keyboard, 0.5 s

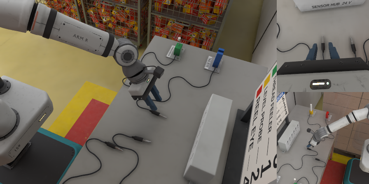R 64 631 434, 46 86 -21, -42 1 -91, 34. Base. Camera 709, 0 80 61, 100 0 0

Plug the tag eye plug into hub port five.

> f15
